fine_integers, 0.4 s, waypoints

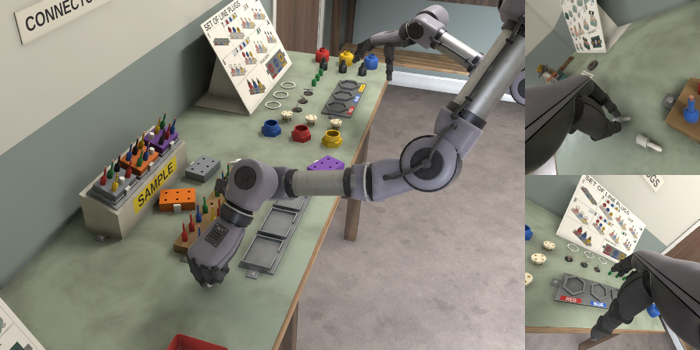R 514 -233 142, 23 0 -97, 97 -10 23, 96, tips 15 -12 123, 26 105 124, 5 106 125, -16 106 122, -40 102 103. L 438 631 20, 1 2 -100, -18 -98 -2, 0, tips 14 -34 124, 21 -53 126, 5 -45 63, -12 -42 56, -28 -40 51. Base. Camera -89 1196 786, 48 -68 -56, -82 -57 0
51403,-23296,14177,22030,20014,2572,9600,1504,-1205,12307,2592,10541,12444,500,10633,12532,-1610,10617,12174,-3972,10202,10319,43751,63122,2042,-31040,2888,-94,32,1353,-3364,12441,2095,-5337,12594,500,-4455,6311,-1172,-4232,5610,-2761,-3954,5142,0,0,0

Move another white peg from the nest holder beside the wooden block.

51377,-23277,14214,22081,20056,2587,9600,1499,-1201,12307,2591,10539,12445,500,10631,12533,-1610,10615,12175,-3972,10200,10320,43866,62958,1442,-30993,2948,-90,0,1949,-4962,11941,1998,-3782,11934,500,-4461,6310,-1161,-4236,5602,-2739,-3962,5134,18,30,1
